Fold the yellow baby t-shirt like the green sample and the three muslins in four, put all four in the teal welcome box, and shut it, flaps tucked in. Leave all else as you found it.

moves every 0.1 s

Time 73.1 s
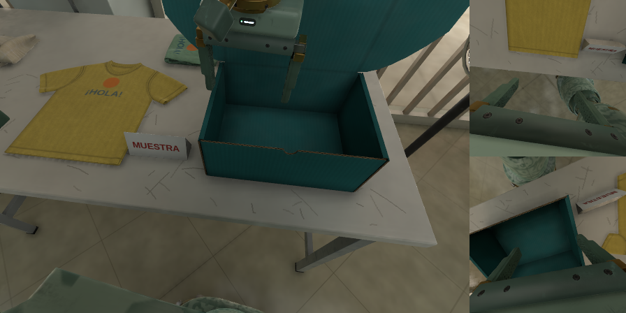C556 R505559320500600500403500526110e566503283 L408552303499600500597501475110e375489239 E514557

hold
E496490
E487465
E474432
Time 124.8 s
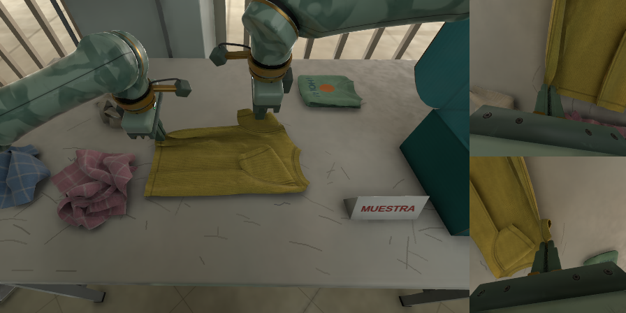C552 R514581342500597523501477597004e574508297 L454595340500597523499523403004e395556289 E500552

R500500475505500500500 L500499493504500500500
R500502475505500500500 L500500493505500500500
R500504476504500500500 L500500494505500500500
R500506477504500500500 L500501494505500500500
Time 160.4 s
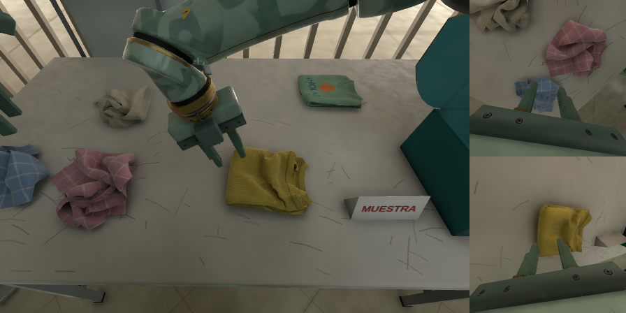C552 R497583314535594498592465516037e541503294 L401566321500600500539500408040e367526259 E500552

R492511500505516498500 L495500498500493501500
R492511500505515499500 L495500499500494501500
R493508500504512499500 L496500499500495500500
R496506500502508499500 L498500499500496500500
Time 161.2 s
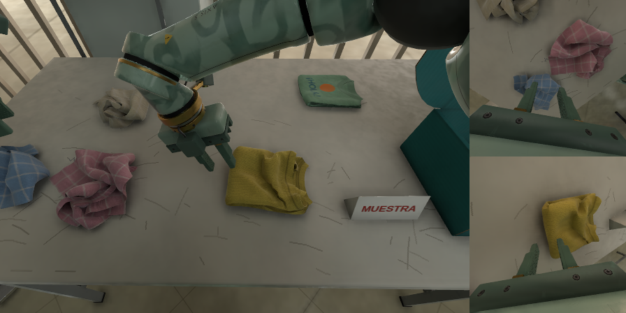C552 R493589314537593495592463489037e535508295 L398566321499600500549500413040e367526258 E500552

hold
R502502499
R505504498
R507507497
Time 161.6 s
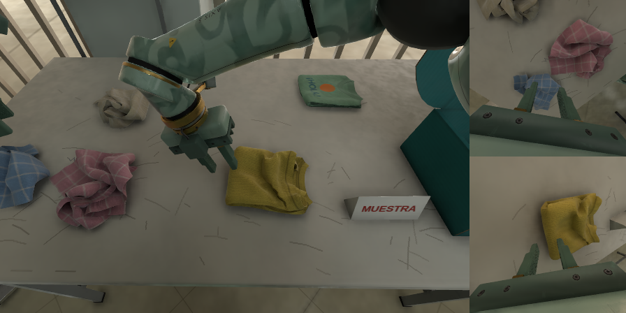C552 R495590314537593495592463489037e536508295 L398566321499600500549500413040e367526257 E500552

R507509497
R507510497
R508511497
R508511498
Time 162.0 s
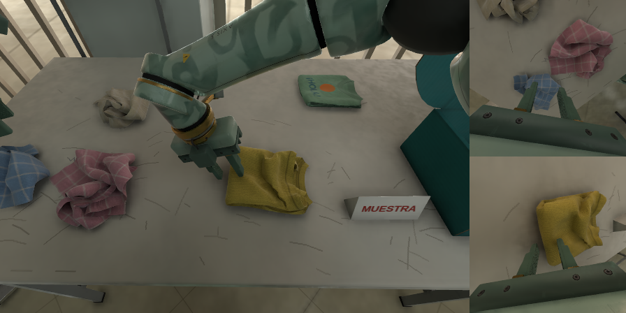C552 R498595313537593495592463489037e538510296 L398566321499600500549500413040e367526257 E500552

R506510499
R504508499
R504506499
hold
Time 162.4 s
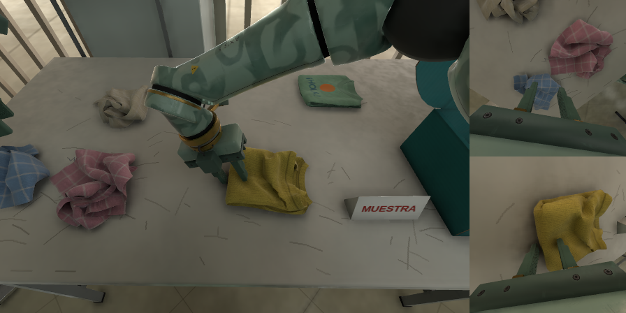C552 R500598312537593495592463489037e540512297 L398566321499600500549500413040e367526257 E500552

hold
hold
R500500500
R500501500
R500502499
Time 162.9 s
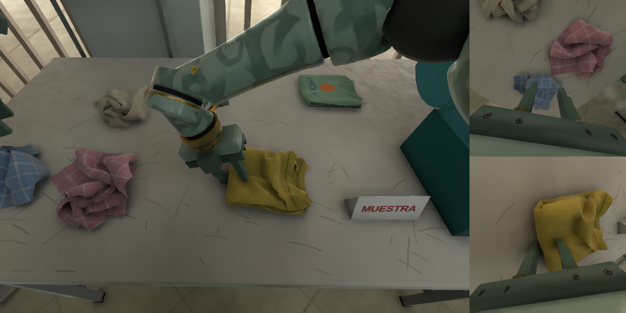C552 R500599313537593495592463489036e540512298 L398566321499600500549500413040e367526258 E500552

R500502499
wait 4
R500502499500500499496
R499502499
R498502500500500500495
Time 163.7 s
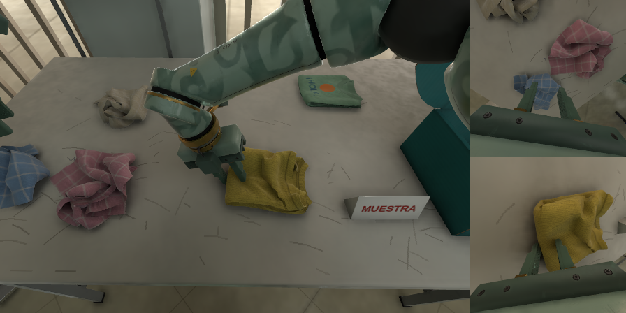C552 R499599313538593495592462489027e539513298 L398566321499600500549500413040e367526258 E500552

R498502500
R498502500500500500495
R497502500
R497502500500500500497
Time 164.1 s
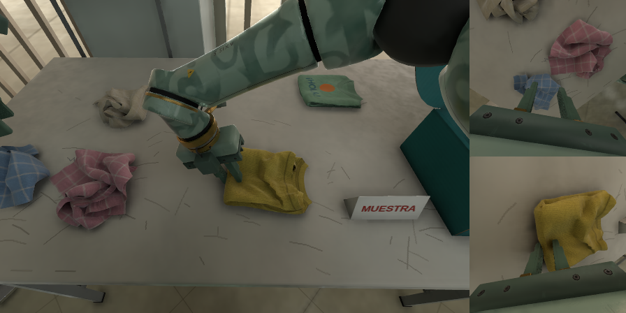C552 R499599313538592495592462489018e538513298 L398566321499600500549500413040e367526258 E500552

R496502500
R497502500501499501495
R496502500
R497502499500500501495
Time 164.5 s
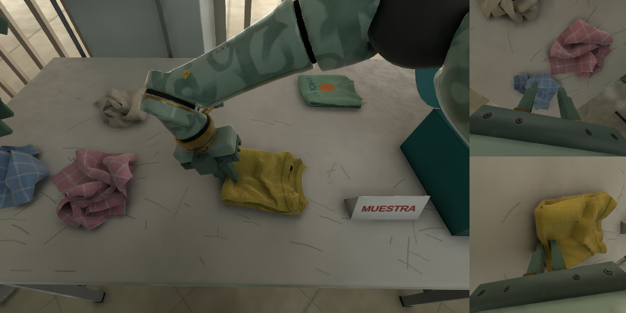C552 R497600313538593496592462489011e537514297 L398566321499600500549500413040e367526258 E500552

R497502499
R497502500
R497503500500500500500
R498503499500500500495
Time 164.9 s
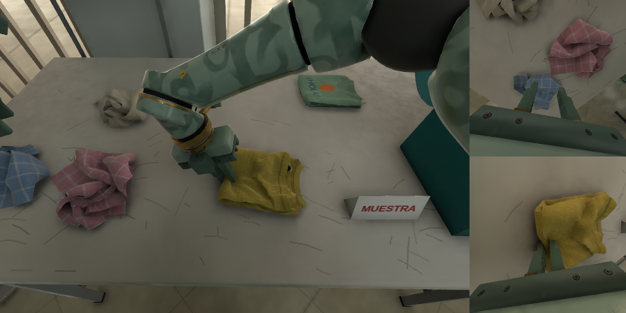C552 R496600313538592496592462489009e536514297 L398566321499600500549500413040e367526258 E500552

R498502499
hold
R499502500
hold
R500502499
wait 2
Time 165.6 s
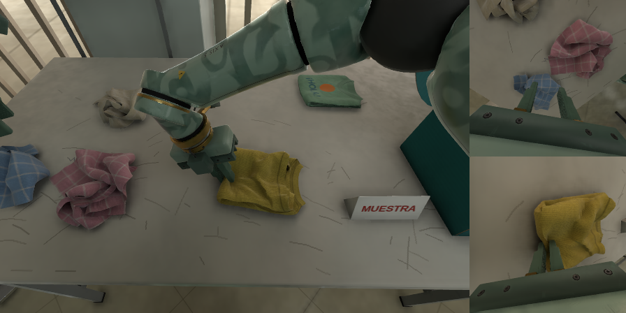C552 R496599313538592496592462489009e535514297 L398566321499600500549500413040e367526258 E500552

R502492499500500503500
R504481498501500504500
R508473498501500506500
R509468498500501507500
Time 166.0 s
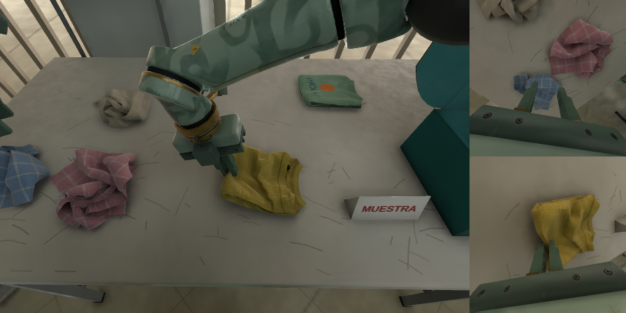C552 R499591312531595497594468489007e542508297 L398566321500600500549500413040e367526257 E500552

R511466498501503507500
R511465498501504506500
R511464498501507507500
R512463498501510507500
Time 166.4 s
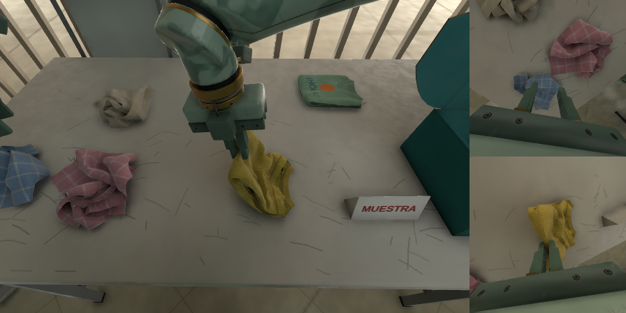C552 R503575312521598497596479480007e555499294 L398566321500600500549500413040e367526257 E500552

R513463498502512506500
R513464497502512506500
R513467498501511507500
R513470498501512507500
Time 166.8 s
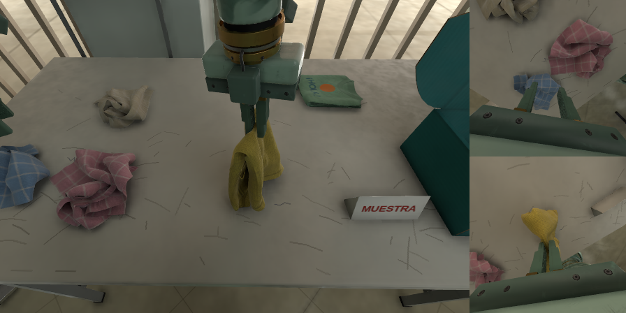C552 R509560311510599497592490463007e568492290 L398566321500600500549500413040e367526257 E500552

R513475498501513506500
R513480498501513504500
R514482498501514503500
R514482498501515503500
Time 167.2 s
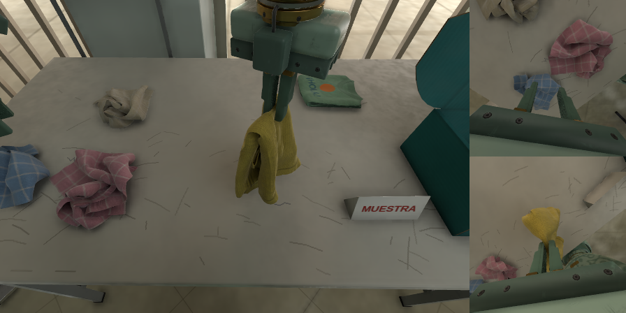C552 R515551310502600498583497445007e578489285 L398566321499600500549500413040e367526257 E500552

R515483498501516503500
R515484498501516502500
R515485498501515502500
R515486498501515502500
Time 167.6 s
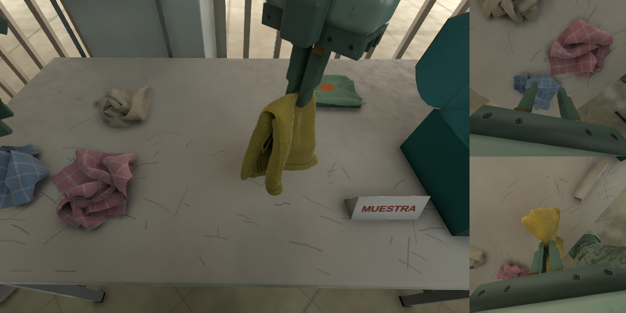C552 R521545309498600499568501427007e587487280 L398566321499600500549500413040e367526257 E500552

R515486498501516503500
R515487498501516503500
R516488498501515502500e515495486
R516490498501515502500
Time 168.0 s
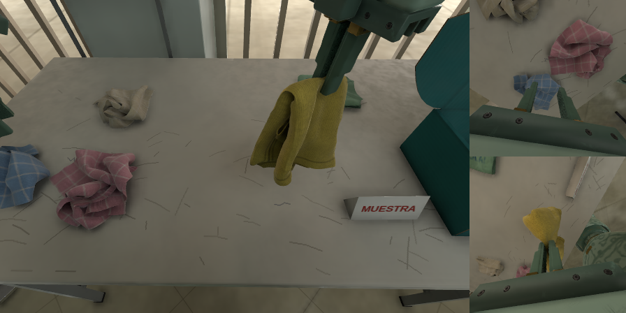C552 R528540309494600502549505413007e594486275 L398567321499600500549500413040e367526257 E500552

R516491498501516503500
R517493498501516503500e519507491
R518494499501515503500e518510494
R517495499501514502500e517509493
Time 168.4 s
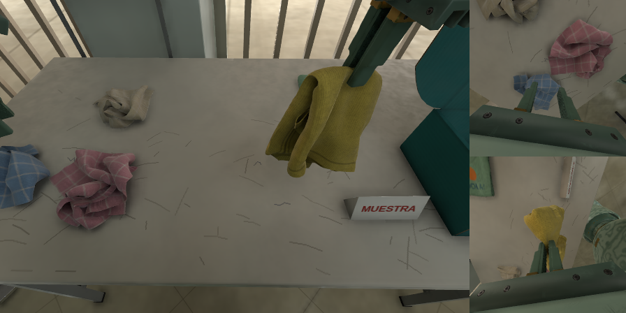C552 R535537308490599505526508404007e602488270 L398566321499600500549500413040e367526257 E500552

R513497498501512502500e513507494
R509499498501508501500e510507497
R505499499500504500500
hold
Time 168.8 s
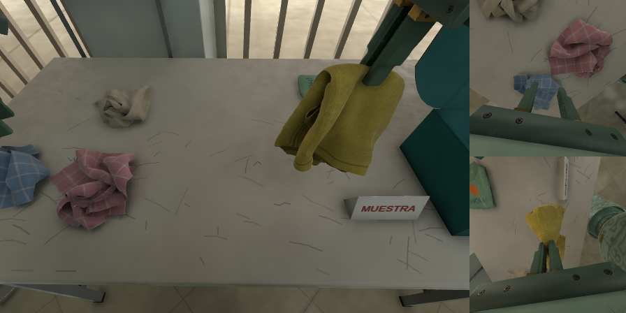C552 R539536308489599507516509402007e606491268 L398566321499600500549500413040e367526258 E500552

hold
hold
hold
hold
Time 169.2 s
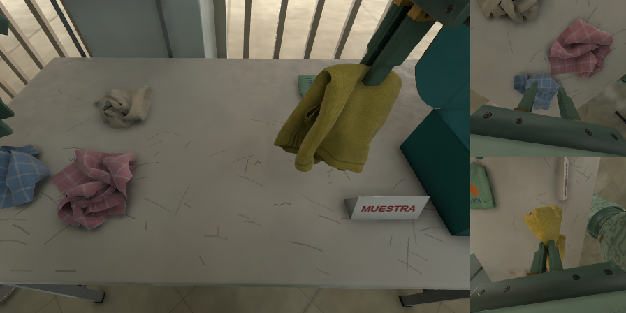C552 R539536308489599507516509402007e606491269 L398567321499600500549500413040e367526258 E500552

hold
hold
hold
hold
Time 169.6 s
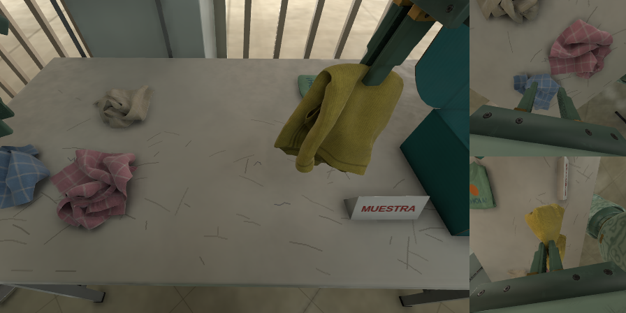C552 R539536308489599507516509402007e606491269 L398567321499600500549500413040e367526258 E500552

hold
hold
hold
hold
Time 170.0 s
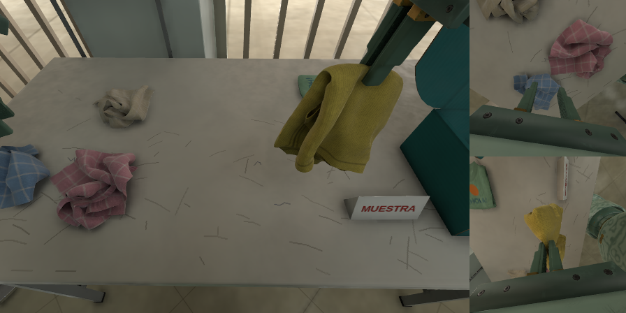C552 R539536308489599507516509402007e606491269 L398567321499600500549500413040e367526258 E500552

hold
hold
hold
R504498499500504501500
R508496499500508501500
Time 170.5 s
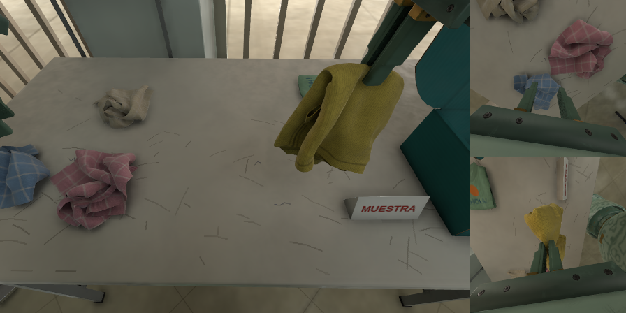C552 R539536308489599507514509401007e607491268 L398567321499600500549500413040e367526257 E500552

R513494498500512501500e510505494
R516493498501515502500e513509494
R518493499501517502500e514509492
R519493499500517502500e513509492
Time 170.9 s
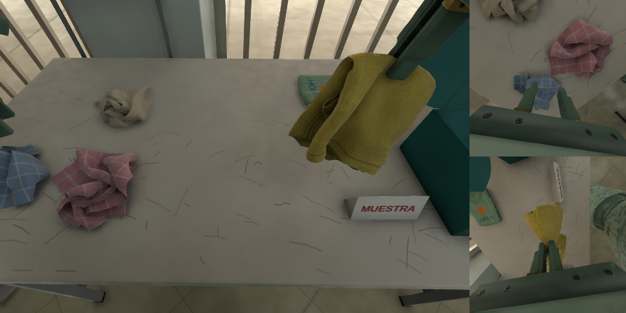C552 R546534307488599511493510401007e612494265 L398567321499600500549500413040e367526258 E500552

R520493498500516502500e513510492
R521494498500516501500e512509491
R521494498500516501500e512510492
R521495499500516502500e512511492
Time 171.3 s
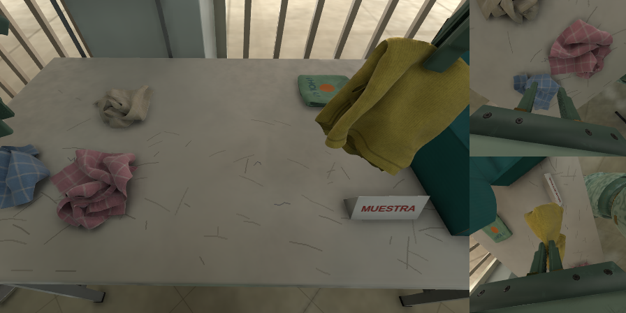C552 R555531307489598513469509406007e618499261 L398567321499600500549500413040e367526258 E500552

R523495499500516502500e511509490
R524495499500516501500e511510490
R524496499500517501500e510510491
R524497499500517502500e510510490
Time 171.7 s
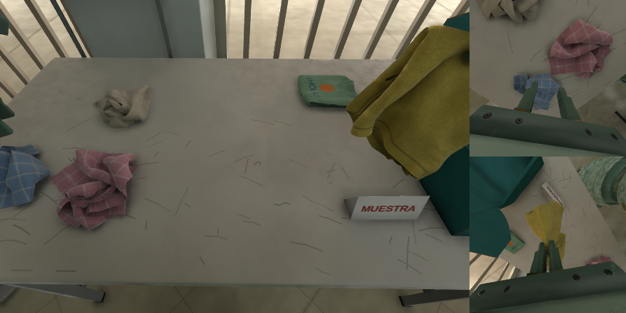C552 R565529306489598516446508416007e623504257 L398567321499600500549500413040e367526258 E500552

R525496499500516502500e510509488
R525497499500516501500e509510490
R525498499500516501500e509511490
R526498499500516502500e508510490
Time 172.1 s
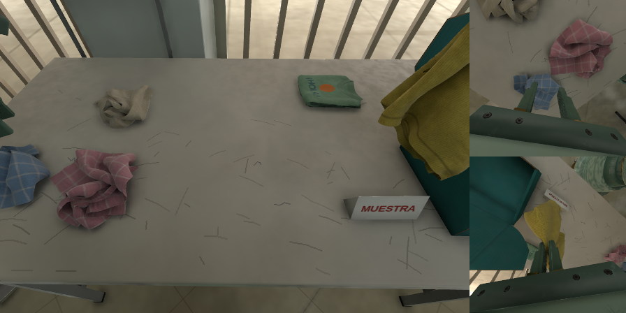C552 R574528306491598518429506430007e627508252 L398567321499600500549500413040e367526258 E500552

R527498499500515501500
R528499499500515500500
R529499500501514500500
R531500500501512500500
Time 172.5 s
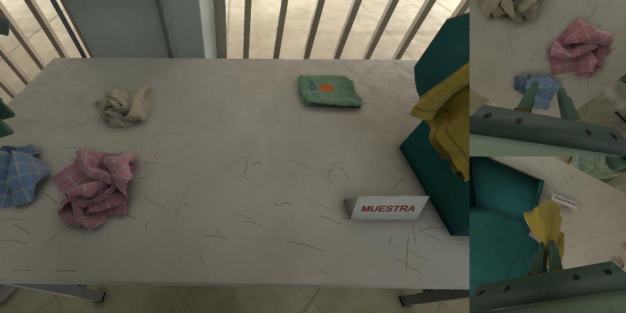C552 R588528306493598521413505450006e630512247 L398567321499600500549500413040e367526258 E500552

R532500500500512500500
R534500500500512500500
R535500500500512499500
R535500500501512499500
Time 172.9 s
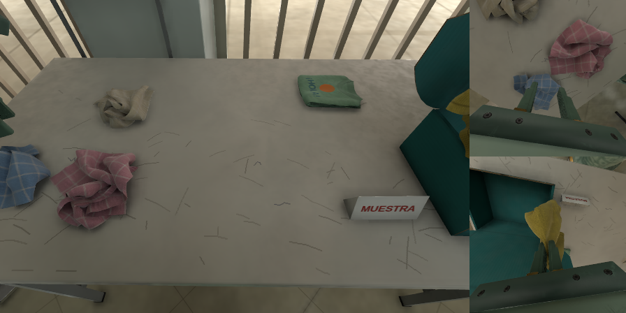C552 R603529306497598522406505466006e633516242 L398567321499600500549500413040e367526258 E500552

R536500501501512499500
R536500501500512500500
R535501501500512500500
R535501501500512499500
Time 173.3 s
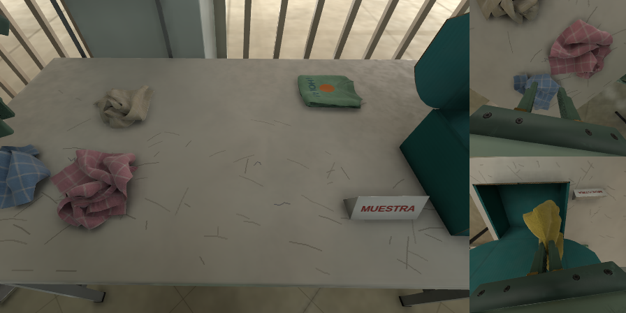C552 R619529307500597523401504484006e634519239 L398567321499600500549500413040e367526258 E500552

R534501501500511498500
R532502500500508498500
R531505500499505497500
R531509501498503497490
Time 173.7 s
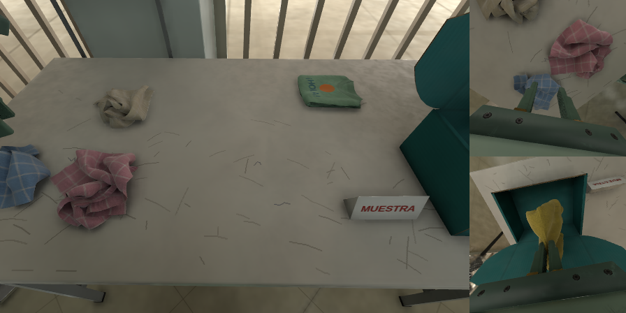C552 R633531307505598521400506497006e634520238 L398567321499600500549500413040e367526258 E500552

R530513501497503496500
R530516501497503496500
R529519502497502496500
R528520502497502497500
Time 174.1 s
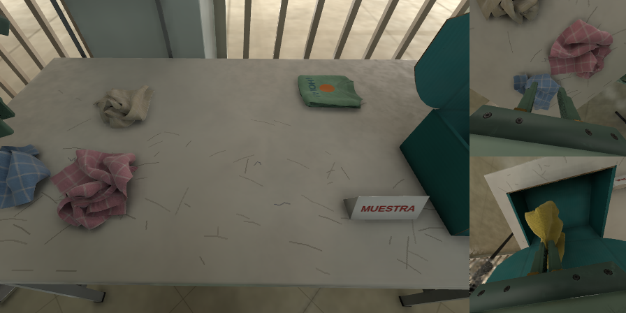C552 R646538308511598516401511500005e635522238 L398567321499600500549500413040e367526258 E500552

R522516501498502497500
R514510500
R507504500
R502501499500500499500
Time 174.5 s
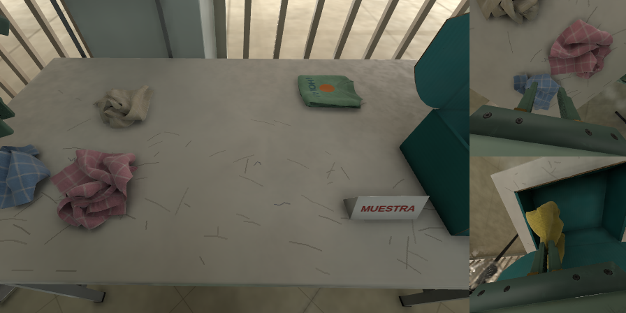C552 R653543308513598514401513501005e635524238 L398567321499600500549500413040e367526258 E500552

hold
hold
hold
hold
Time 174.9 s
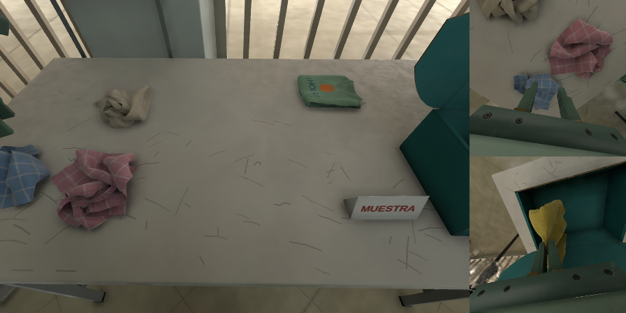C552 R653543308514598514401514501005e635524238 L398567321499600500549500413040e367526258 E500552

hold
E499500
E485496
E457488
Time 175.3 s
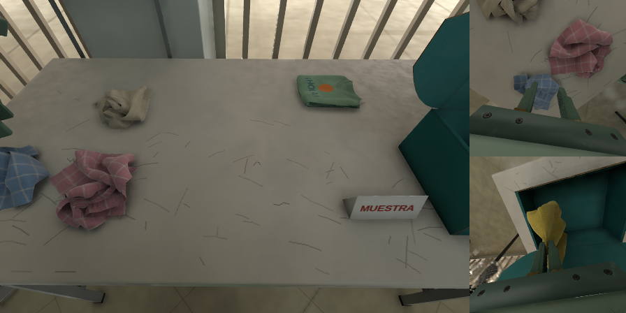C552 R652543310514598514401514500005e635524240 L397567319499600500550500414040e366526256 E499552

E423478
E393470
E374465
E371464
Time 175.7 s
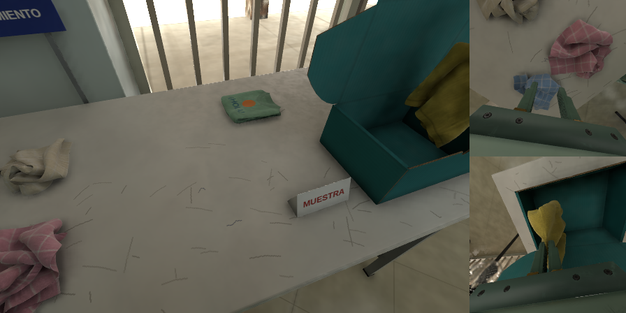C545 R609546362507598518409514461005e621526291 L370569271499600500580500440040e367529201 E476545

E384467
E412475
E447485
hold
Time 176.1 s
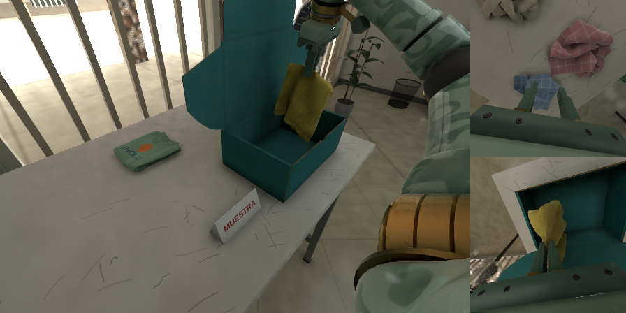C538 R544548395499598520433514427005e584529335 L364572213500600500598500479040e391531147 E452538

hold
hold
hold
hold
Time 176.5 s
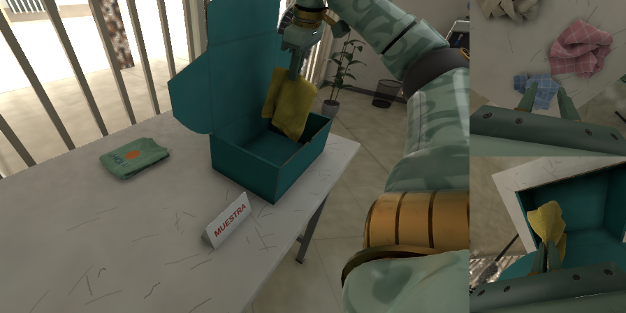C538 R538549396498598520436514425005e581529337 L365572209500600499598500482040e393531144 E450538

hold
hold
hold
hold
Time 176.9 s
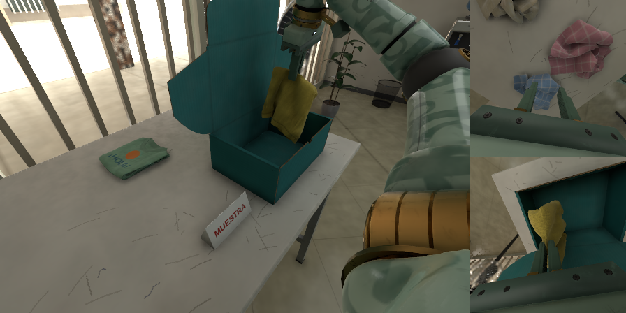C538 R538549396498598520436514425005e581529337 L365572209500600499598500482040e393531144 E450538

R501505502500500498500
R502510504500501496500
R503515505499501494500
R503518504499501493500
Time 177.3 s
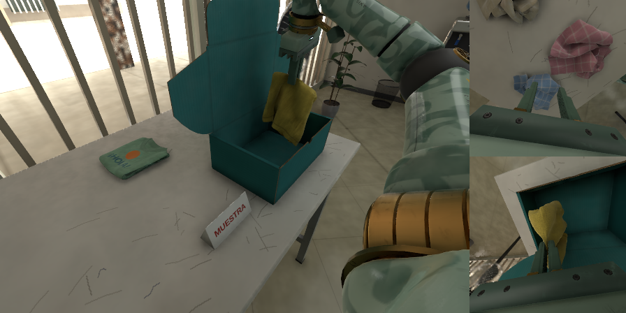C538 R539553397504598519436517425005e580529338 L365572209500600499598500482040e393531144 E450538

R501519503500501492500
R500518501501502492500
R499517498501501493500
R497516495502501494500
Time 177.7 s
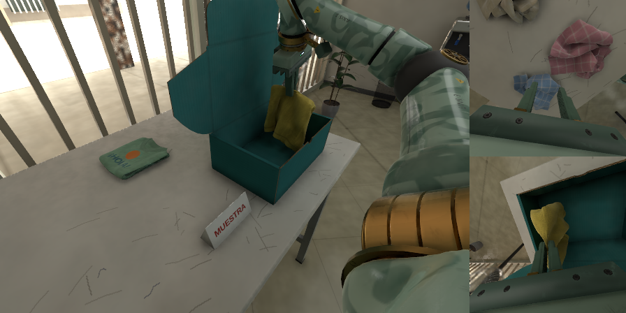C538 R539561398516597519437524426005e578530339 L365572209500600499598500482040e393531144 E450538

R494515492503501494500
R491515489504500494500
R490514487503500496500
R490512487502501498500
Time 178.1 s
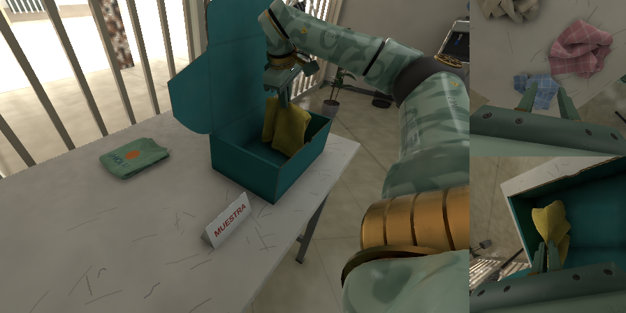C538 R536567394524594523439533428005e579532339 L365572209500600499598500482040e393531144 E450538

R490512487501500498500
R489511487
R489510487501500499500
R489510486
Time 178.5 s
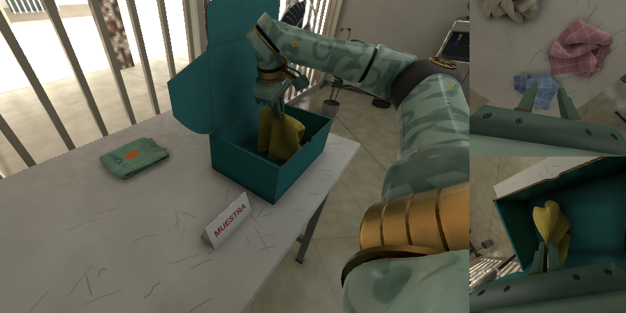C538 R531573388526593525440536429005e578533339 L365572209500600499598500482040e393531144 E450538

R490511486
R490512488
R491513489500500501500
R491514489499500502500
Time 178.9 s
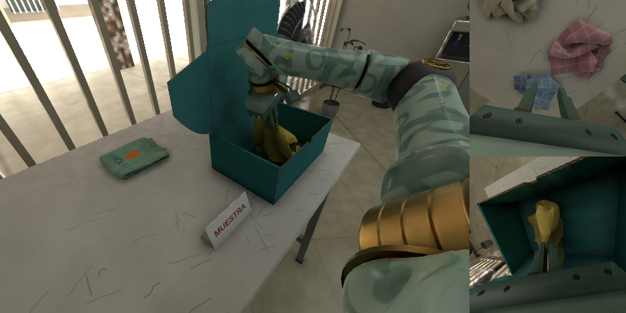C538 R526579383526593525439537429005e577534340 L365572209500600499598500482040e393531144 E450538

R492515489498500503500
R493516489498499503500
R494516490498499503500
R494516491498500503500
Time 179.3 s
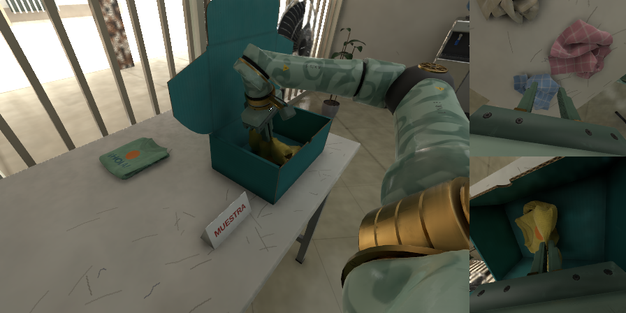C538 R523586378523595523439532428005e577536340 L365572209500600499598500482040e393531144 E450538

R494517492497500503500
R495518493497500504500
R496518493497500505500
R497517494496500505500
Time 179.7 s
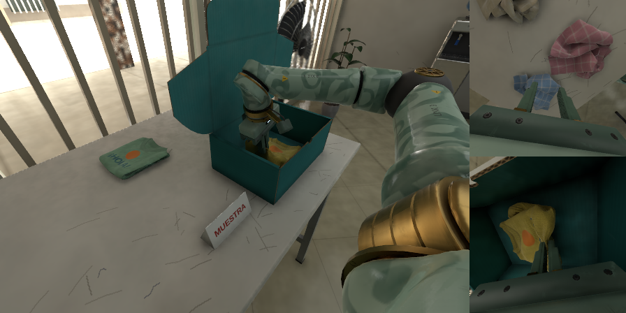C538 R520594375517597519437526427005e578538340 L365572209500600499598500482040e393531144 E450538

R497514496497500504500
R498510497498500502500
R500505498499499501500
hold
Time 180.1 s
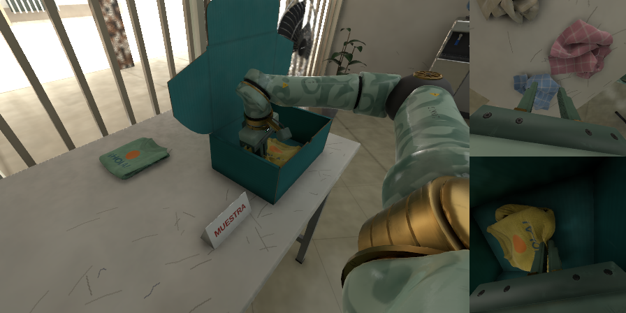C538 R519598374514598516436521426005e579539339 L365572209500600499598500482040e393531144 E450538

hold
R500499500
hold
R500499500500501500511
R500499499498501502500
